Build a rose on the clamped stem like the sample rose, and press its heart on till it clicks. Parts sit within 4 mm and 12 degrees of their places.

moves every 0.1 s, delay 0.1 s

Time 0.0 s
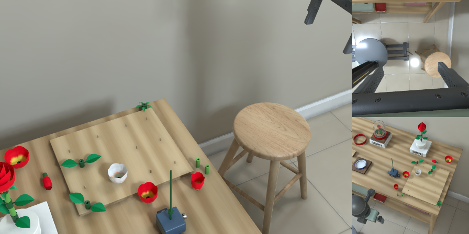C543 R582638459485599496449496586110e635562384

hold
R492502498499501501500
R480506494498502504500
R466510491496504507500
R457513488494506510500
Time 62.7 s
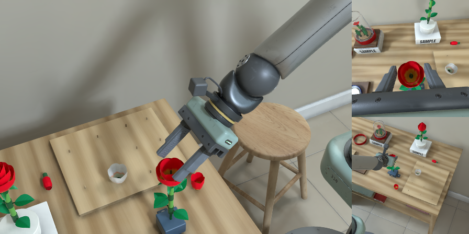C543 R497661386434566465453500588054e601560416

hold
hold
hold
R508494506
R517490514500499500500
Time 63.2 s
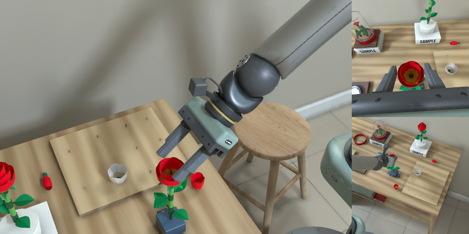C543 R498660387434566465453500588054e603560417

R521501525500496499500
R519517533501493498492
R517529534501490498500
R516535532501489498500
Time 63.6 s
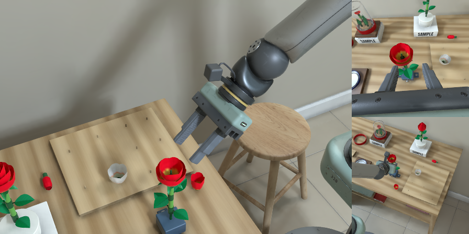C543 R507665400439568459444500583046e604559420

R514539528501489498500
R513541524501489498500
R511543520501491499500
R509543516501494499500
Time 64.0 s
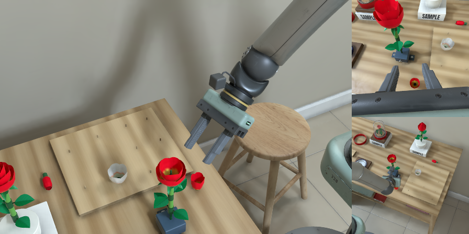C543 R512684411448570451431500573046e584564420

R506535510
R502526504
R501514500
hold
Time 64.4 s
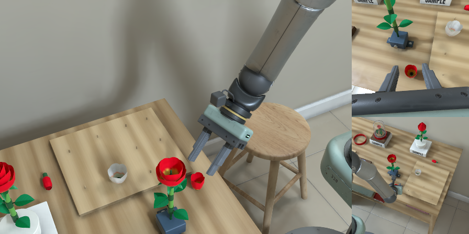C543 R514695413449570450430500571046e571571421

hold
hold
R498507498
R496513496
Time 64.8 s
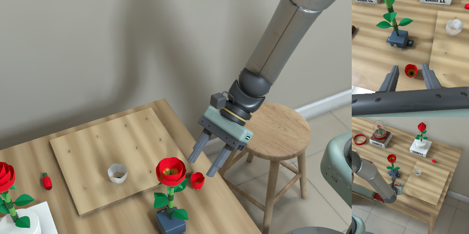C543 R514696413449570450430500571046e571571421

R495515495
R497512496
R497508497
R498504499
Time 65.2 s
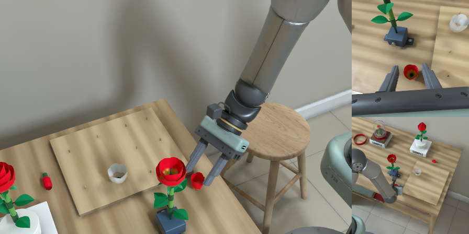C543 R512702411449570450430500571046e563575419

R499502500
hold
hold
R501500500500500500477
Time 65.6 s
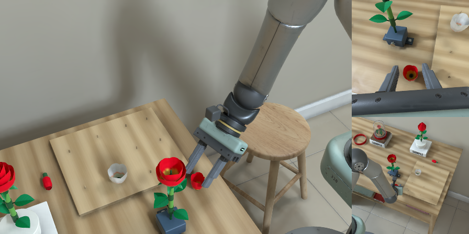C543 R512702411449570450430500571046e563576419

hold
R500500500
hold
hold
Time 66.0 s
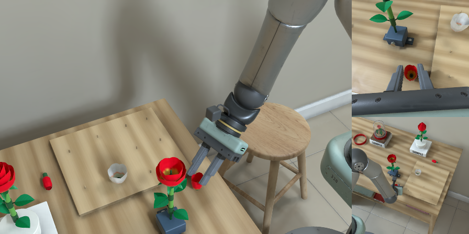C543 R512702411449570450430500571027e563576419

hold
R500487500
R499473500500500500496
R496461499500501500508
R492455498500503500500
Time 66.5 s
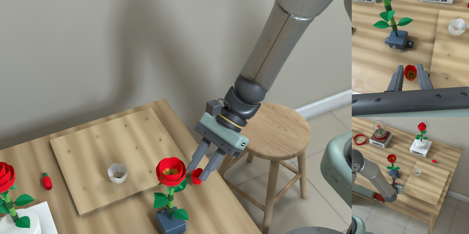C543 R512697411449570450430500571026e569572419

R489452497500505500500
R486452495500506500500
R484453493500507500500
R484454491500508500500
